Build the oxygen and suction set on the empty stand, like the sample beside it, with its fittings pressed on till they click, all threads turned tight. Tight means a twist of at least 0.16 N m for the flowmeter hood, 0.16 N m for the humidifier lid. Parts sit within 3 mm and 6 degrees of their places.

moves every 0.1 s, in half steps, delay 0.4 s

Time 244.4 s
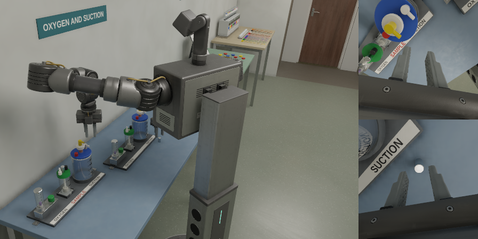C528 R483756677500600500578500563035e528650697 L404700573500600501599500515025e379610525

hold
hold
hold
R500508500 L500500498
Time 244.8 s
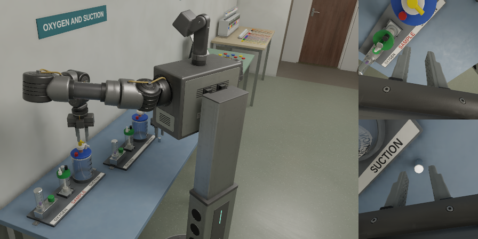C528 R483756677500600500578500563035e528650698 L399699562500600500599500515025e381612508

R500518502
R502528502
R502532500
R502528500
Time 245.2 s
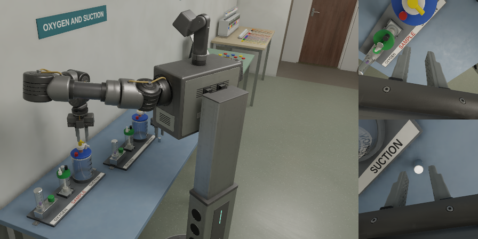C528 R483756677500600500578500563035e528650698 L399699563500600500599500515025e381612508

R500520500
hold
hold
R500500500
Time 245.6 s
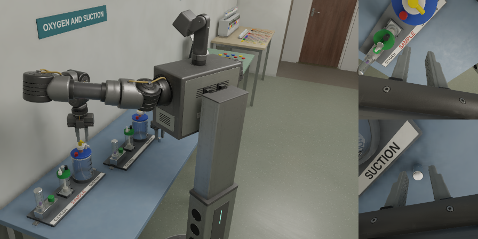C528 R483761678500600500578500563035e528653696 L399699562500600500599500515025e381612508

R500500500500502500465
hold
R500500500500500500500
hold
hold
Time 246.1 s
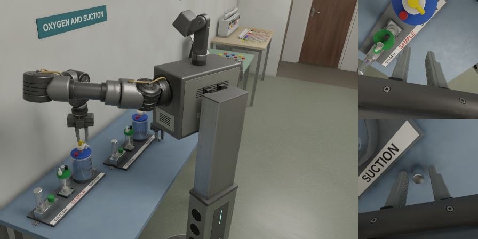C528 R483763678500600500578500563035e527655696 L399699562500600500599500515025e381612508

hold
hold
hold
R500486500
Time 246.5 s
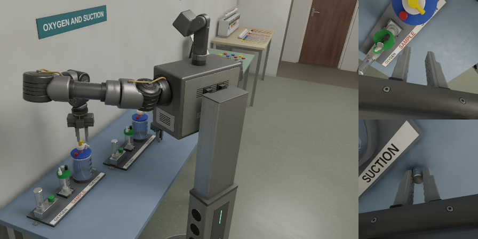C528 R483763678500600500578500562015e527655695 L399699562500600500599500515025e381612508

R500466500e499472510
R500436500e503452518
R498408498e505436522
R492386495500506500500e501422520
R483378489500512498500
R466378478500524498500
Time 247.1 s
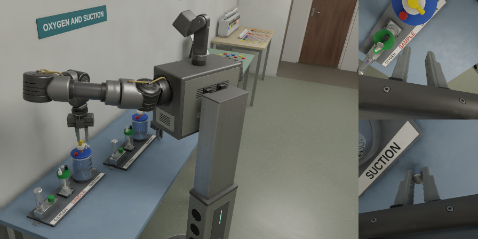C528 R483759678500600500578500562015e527653696 L399699563500600500599500515025e381612508

R450388467500534498500
R431404455500546498500e438438468
R416418448500556500500e423434455 L500500500
R404444438500564500500e409446436
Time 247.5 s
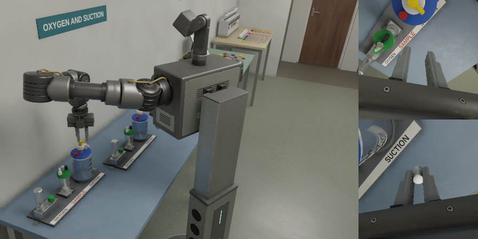C528 R481736676500600500582500558015e528638700 L399699562500600500599500515025e381612508

R395464435500570500500e407464426
R399482435500570500500e412482420
R408488442500564500500e422488419
R425500453500552500500
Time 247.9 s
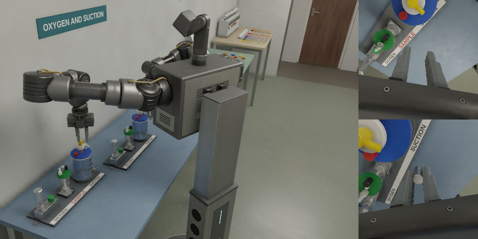C528 R466717667500600500596500527015e517625695 L399699563500600500599500515025e381612508

R444510466500540502500
R466524476500526502500
R481528487500514502500
R490524495500506500500
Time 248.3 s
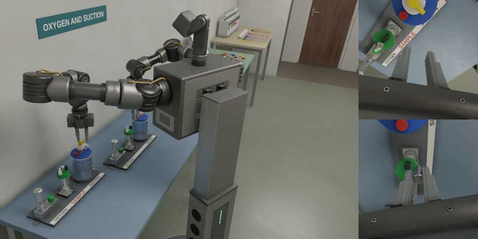C528 R446713654501600500598499481015e499620678 L399699562500600500599500515025e381612508

R496518498500504500500
R498508498
hold
hold
